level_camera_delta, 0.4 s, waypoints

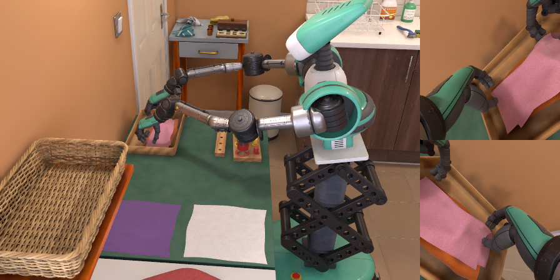R -235 959 1785, -6 100 1, -99 -6 -11, 30, tips 15 24 125, 24 69 126, 6 69 126, -10 41 65, -22 39 59. L -248 959 1588, -5 100 1, 96 5 -28, 30, tips 15 -24 124, 23 -69 126, 6 -69 125, -10 -40 66, -22 -39 59. Base. Camera 1782, 0 52 86, 100 -1 0

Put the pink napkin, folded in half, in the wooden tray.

R501491500500500499499t500500500i500500500m500500500r500499501l500500500 L499492501500500499501t500500500i500500500m500500500r500500500l500500500 B500500500
